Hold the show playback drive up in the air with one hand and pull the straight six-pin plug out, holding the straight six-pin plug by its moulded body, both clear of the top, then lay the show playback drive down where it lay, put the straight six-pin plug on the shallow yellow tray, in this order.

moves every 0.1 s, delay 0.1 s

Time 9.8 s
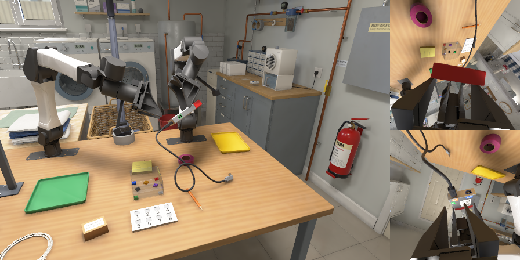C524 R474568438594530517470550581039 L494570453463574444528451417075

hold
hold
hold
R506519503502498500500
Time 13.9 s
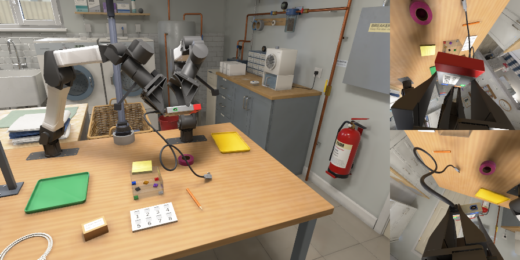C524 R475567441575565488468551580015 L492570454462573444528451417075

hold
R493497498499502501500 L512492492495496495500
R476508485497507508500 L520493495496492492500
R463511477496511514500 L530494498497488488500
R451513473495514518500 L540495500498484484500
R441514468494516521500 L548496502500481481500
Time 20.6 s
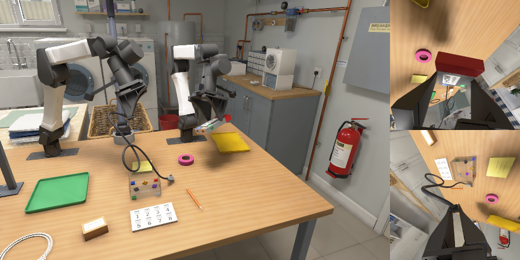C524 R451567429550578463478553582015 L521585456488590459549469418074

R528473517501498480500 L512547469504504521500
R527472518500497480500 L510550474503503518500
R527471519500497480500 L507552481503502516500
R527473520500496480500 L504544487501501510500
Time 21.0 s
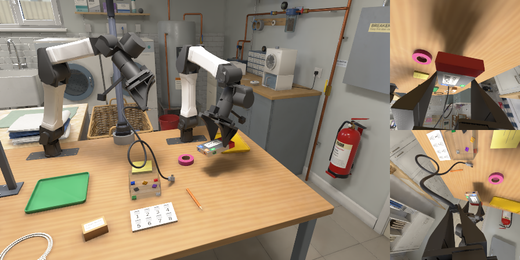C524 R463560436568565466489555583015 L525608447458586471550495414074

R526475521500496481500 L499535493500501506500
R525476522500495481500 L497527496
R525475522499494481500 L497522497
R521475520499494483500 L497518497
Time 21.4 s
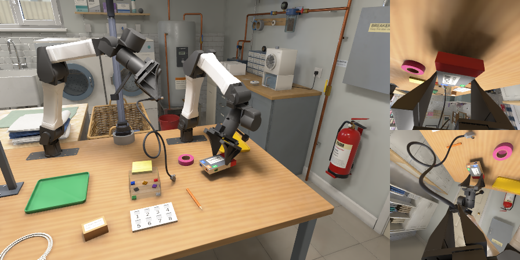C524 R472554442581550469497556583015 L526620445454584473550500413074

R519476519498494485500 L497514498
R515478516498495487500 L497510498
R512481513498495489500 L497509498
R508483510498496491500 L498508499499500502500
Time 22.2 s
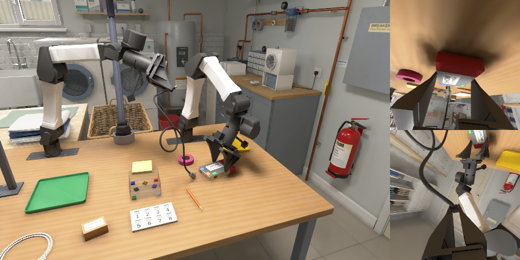C524 R482548450592531476501557582015 L526627445453584473550500413074

hold
hold
hold
hold
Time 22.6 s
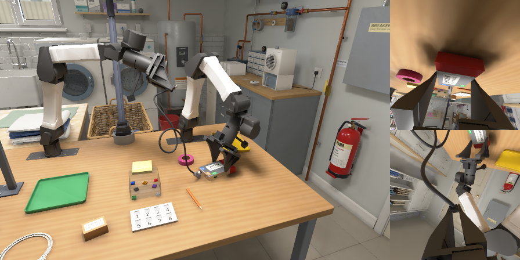C524 R482548450592531477501557582015 L526626445453584473550500413074

L500507501500500501510
L500503500501500499500
L500500499503500493500
L502497498506499485500
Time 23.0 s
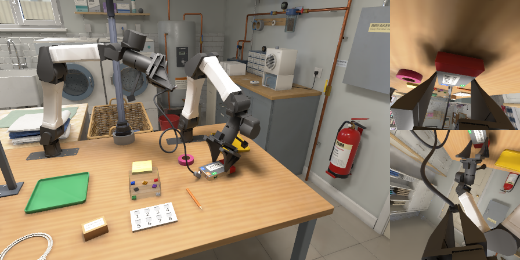C524 R482548450592531477501557582015 L525626445454585474549500413075

L502495498509499480500
L503494498509500478500
L503495497508500478500
L503494496507500481500
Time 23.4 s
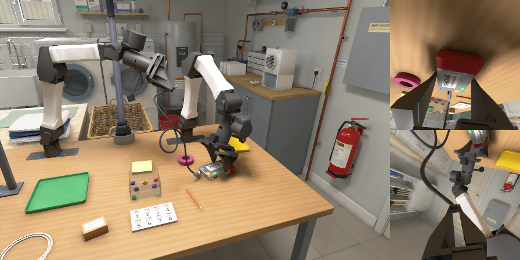C524 R482548451592531477501557582015 L526626445474596486549501413075

L503493497500499493500
L502491497493499507500
L501492497488500516500
L500493498487500519500
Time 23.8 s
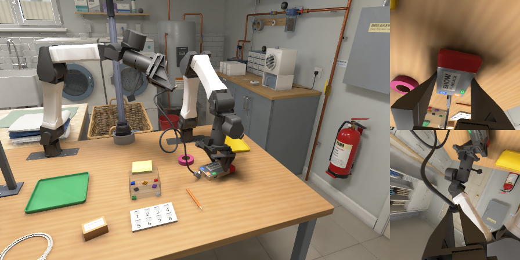C524 R482548451592531477501557582015 L526626446478597487550500413075

L500493497487500520500
L500493496488500519500
L500494496491500513500
L500495496495500506500
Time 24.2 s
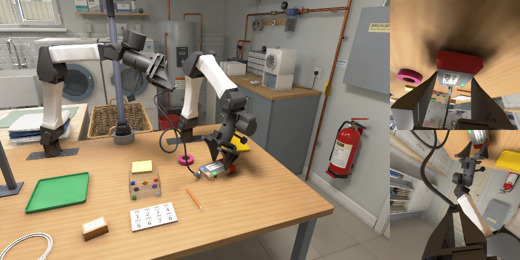C524 R482548451592531477501557582015 L526624446456586474550500414075

L501496496
hold
hold
hold
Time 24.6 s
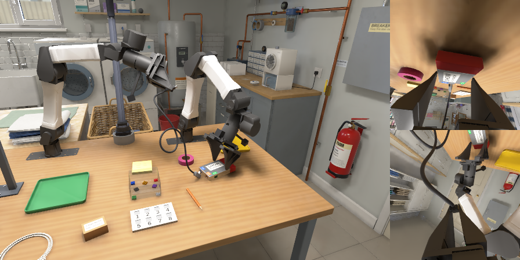C524 R482548451592531477501557582015 L526624446454585473550500414075

L500496497502500494500
L500495497506500485500
L501494498508499480500
L501493498508499479500
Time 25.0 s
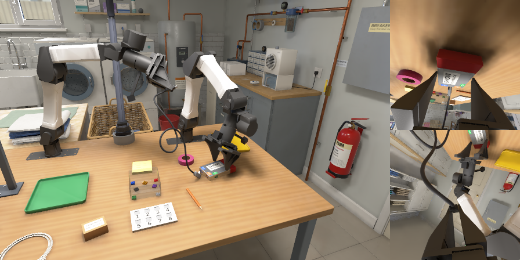C524 R482548451592531477501557582015 L526624446467592481550500413075

L501494498509499480500
L502495497508499482500
L501493498501500494500
L502491498493500507500
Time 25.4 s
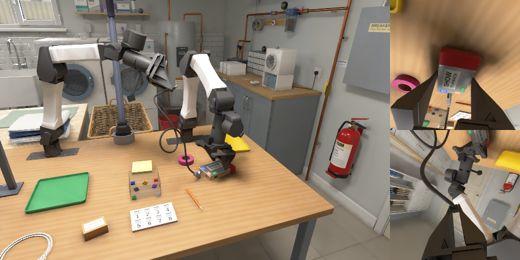C524 R482548451592531477501557582015 L526624446485598491551500414075

L500492497488500516500
L501494497488500519500
L500495497488500519500
L500496498489500519500
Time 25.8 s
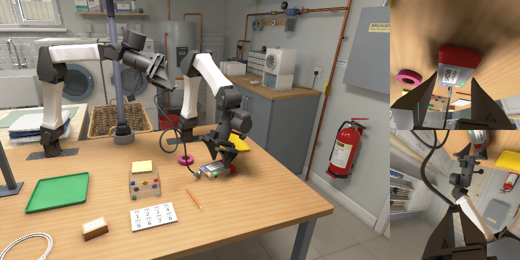C524 R482548451592531477501557582015 L526623446466592479551499414075

L500498499493500513500
hold
L501499498498500502500
hold
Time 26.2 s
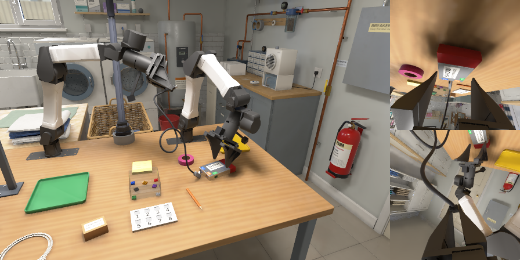C524 R482548451592531477501557582015 L526622446455585472551499414075

hold
L501500499500500501500
hold
hold
hold
L501499499
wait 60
R498489503 L501497499500499501500
R495495509500504498500 L503483501501493500500
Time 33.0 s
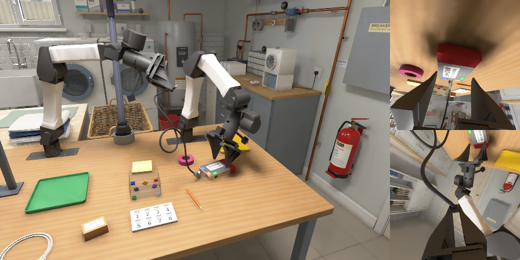C524 R482547451592531477501557582015 L526622446454584472551499414075

R491504516502509501500 L506469504502484499500
R488510523504516502500 L508462506504472498500
R486515525506522502500 L508463508505461499500
R486525525509525503500 L507470510506454500500
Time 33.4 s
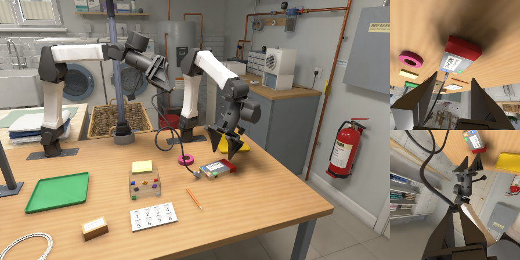C524 R478552458586535462514554583015 L528612448464586464576504435075

R489536523511524505500 L508476510506452500472
R491544520513522505500 L506484510507453501500
R492550519515522505500 L504488511508453502500
R494554518516520505500 L505490510507453501500
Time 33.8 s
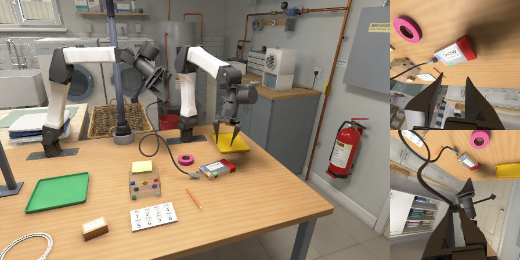C524 R473568466568550447535541584015 L530604451488590458599509491047

R498558516517518505500 L507490510507453500500
R498562510518517505500 L506491510507453500500
R498565506518515505500 L506492511507453501500
R500565504518513504500 L506493512508453501500
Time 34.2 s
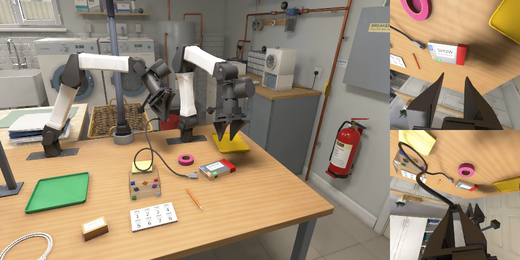C524 R472590471553566447551524582015 L532602456510594468585509552047

R500566503517512504500 L507494512508454501500
R501568503516510504500 L508494511507456500500
R501567503515507504500 L508496510507460500500
R500560502514505504500 L507497508506468500500
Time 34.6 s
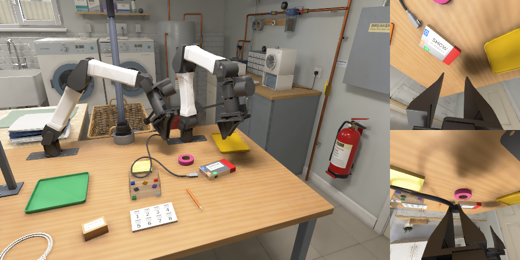C524 R473613473544578456561510579015 L534600461522597487543502590047

R501550502511504503500 L505498506504478500500
R501537502508503501500 L503498503502488500500
R500528501505502501500
R499518500503501501500
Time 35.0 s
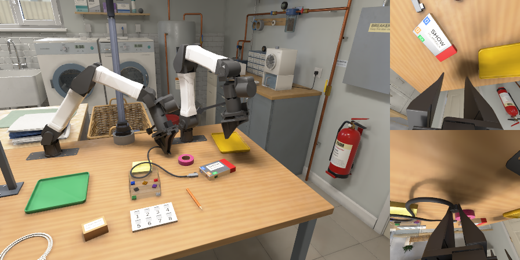C524 R473625474542583464563502578015 L534600462523597494525500597047

hold
L503499501
hold
R498510498
R498513499
R499516499501501502519
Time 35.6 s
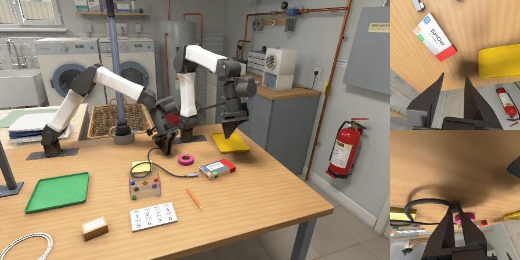C524 R473626474542584465563501578015 L534600462523597494525500597047

R499517499
hold
R503518503
R503514502502500499500
R503494498502501495500
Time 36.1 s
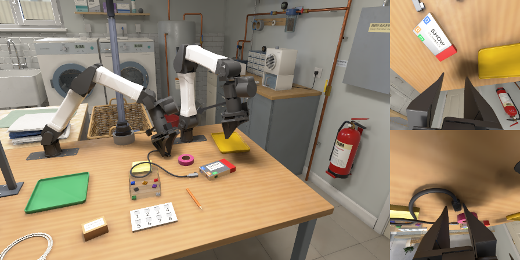C524 R472626473541584463563503577034 L534600462523597494525500597047

R503472492502503491500 L501499501
R498454478501506488500 L492499502499502498500
R493443464500510485500 L481499504498505496500
R486444451499513485500 L464499509497509494500
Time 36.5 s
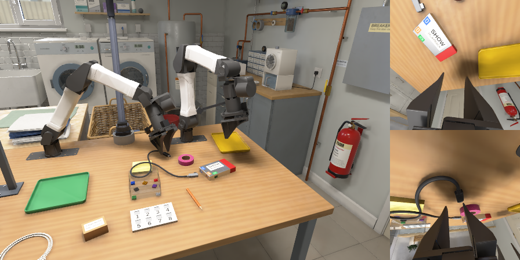C524 R471619468544581462567499574034 L533600462524597493527500596047

R481453444499514487500 L452499512496512493500
R477466441499515491500 L444501514496513493500
R474475440499515494500 L443503516497513493500
R473480439499514495500 L443505517497513493500
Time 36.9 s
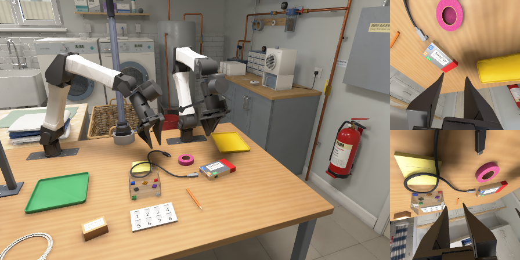C524 R464603446547574452578489561034 L514599465530594483542503591047

R473480439499514495500 L445506517497512493500
R474479439499514495500 L448509517497512493500
R474479438499514496500 L449512517498513492500
R475482438499514497500 L452517517498512491500
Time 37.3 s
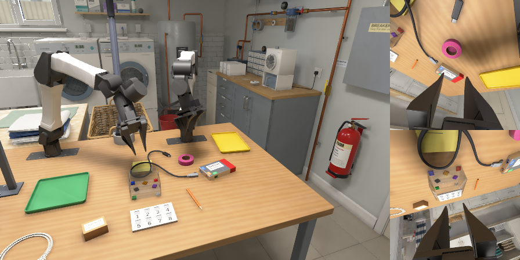C524 R453598420539572442589487543034 L490602470534590471560504580047

R476484437499515497500 L454522515498512490500
R476487436499516496500 L460528513498510492500
R476492439500515497500 L470531510499507494500
R479497450501512499500 L481528506498504496500
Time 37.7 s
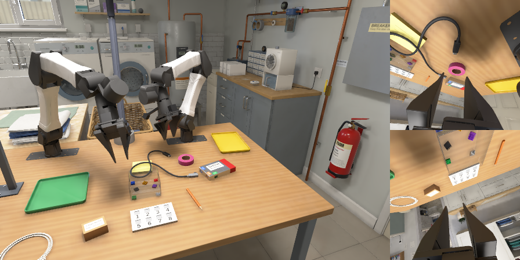C524 R445592397530569434595482525034 L474611473536586463571501571047

R484500465502509500500 L490523502
R490502480502506500500 L497514501
hold
hold
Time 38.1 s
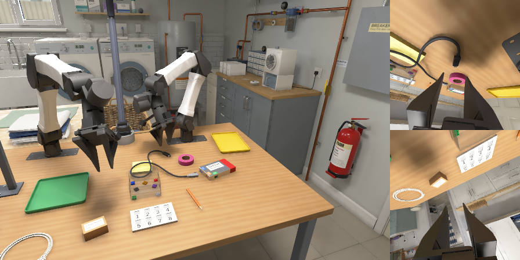C524 R440591387524569432597482517034 L471616474537585462572500570047

hold
L502507497500499499500
L504513496500497499500
L505519496500497499500
L506522497500497499500
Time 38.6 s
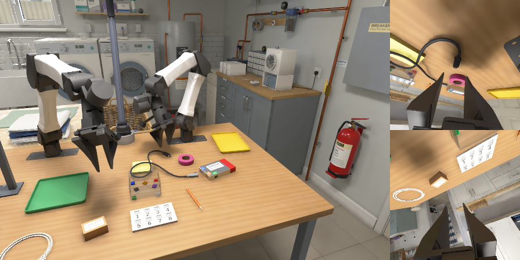C524 R440591387524569432597482517034 L471619473538585463570500571047

L504522498
L503520499500499499500
L503516500
L503512500
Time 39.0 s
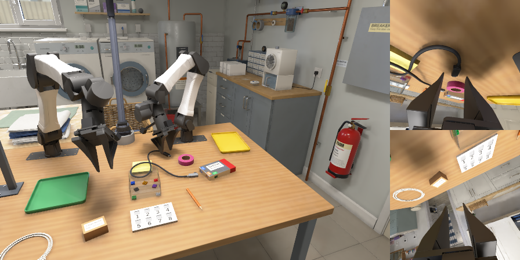C524 R440591387524569432597482516034 L472626473538585463569500573047

L503508500
hold
hold
L503502500500500499460
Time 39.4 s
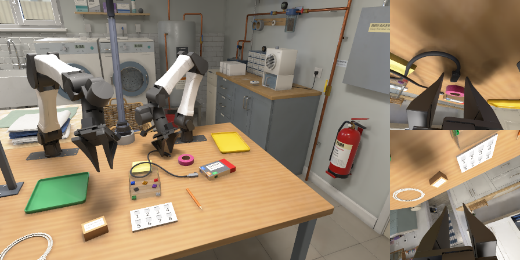C524 R440591387524569432597482516034 L472628473538585463569500573047

L503502500500500499460
L503502500500500499460
L502502499500500499477
hold
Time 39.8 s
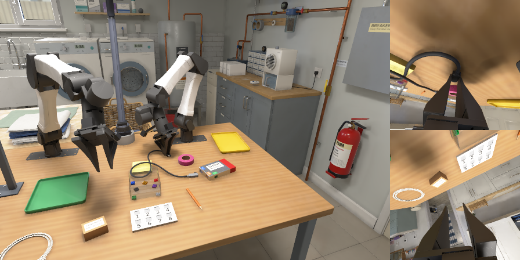C524 R440591387524569432597482516034 L472628473539585464569500573015

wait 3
L501487497498500502500
L500471494495501506500
L501448492490501511500
R502502500 L503433491486502514500
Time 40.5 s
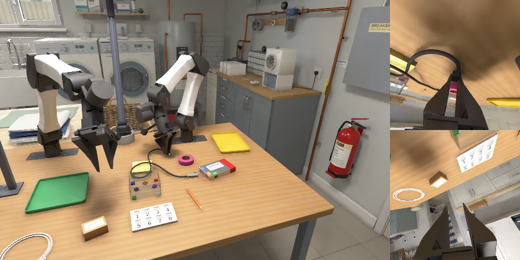C524 R440591387524569432597482516034 L473625472537585462569503573015

L508423492481501514500
L513422494478499512500
L517422493474496511500
L520421490472493511500
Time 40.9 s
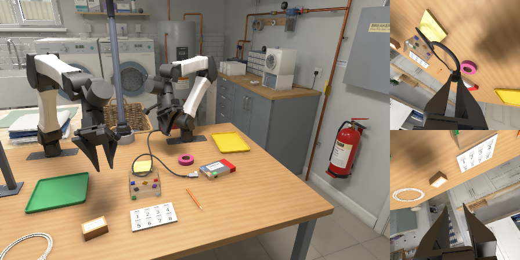C524 R440591387524569432597482517034 L475595469520577440566535567015

L524421487471491509500
L528423487473489505500
L533424486475487500500
L538425484479485496500
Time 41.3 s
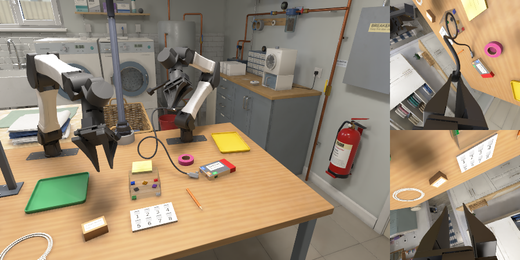C524 R440591387524569432597482516034 L483569464521556420555562557015

L545429487482483492500
L551433491486481489500
L556439495490480487500
L562445497494478486500
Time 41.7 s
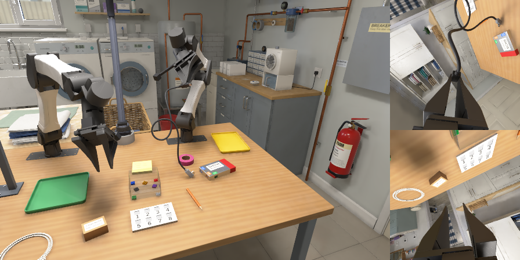C524 R440591387524569432597482516034 L497548461540539417550566556015

L567455501497478487500
L571466507501479488500
L574478513504483490500
L574488517508488492500
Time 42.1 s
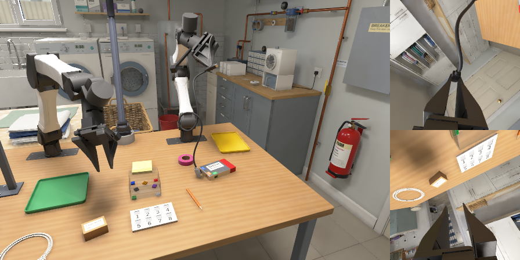C524 R440591387524569432597482516034 L526534464571531437539557572015

L573498520512496494500
L570506523514504497500
L567514528514511499500
L559521532512516501500
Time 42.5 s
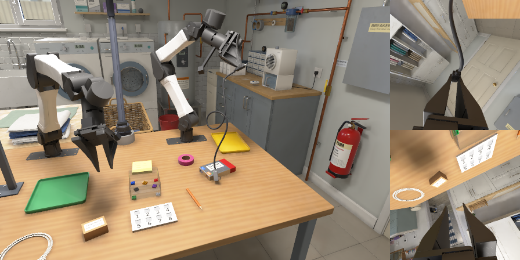C524 R440591387524569432597482516034 L552537472574540446539541583015

L546536537512518504500
L531550539513517507500
L512559536515516508500
L498564530517515509500
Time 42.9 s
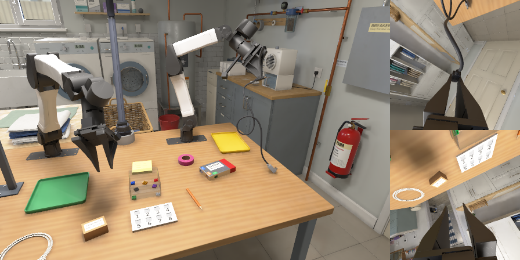C524 R440591387524569432597482516034 L568553486558555440554529579015

L482569523519515509500
L471571515520516509500
L469572515520515507500
L470570518519514505500
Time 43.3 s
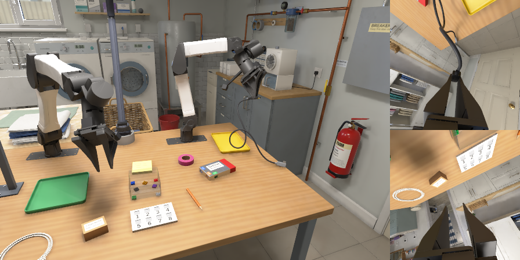C524 R440591387524569432597482516034 L562578494540574447566516573015

L474567522516511501500
L478565523513509499500
L481558518510507497500
L484548514507505497500
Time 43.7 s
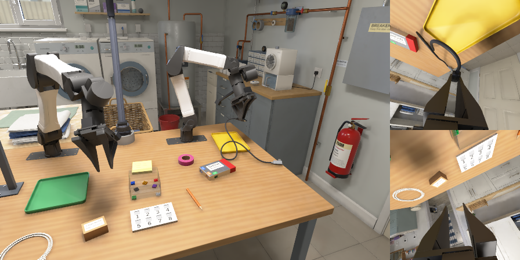C524 R440591387524569432597482516034 L552604502531585457576505565015

L488535510505503497500
L491524507503502498500
L495513504502501498500
hold
